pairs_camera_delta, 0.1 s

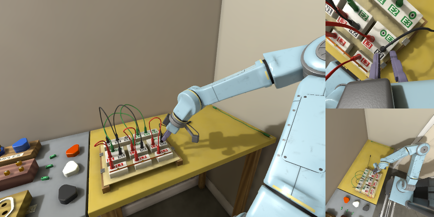R 9 115 598, -47 74 48, 26 -41 88, 22. Camera 426, -4 -91 -41

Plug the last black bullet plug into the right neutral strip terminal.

position x=+15 y=-16 z=-7 rotation rx=-1.6 ry=-1.2 rz=-7.2
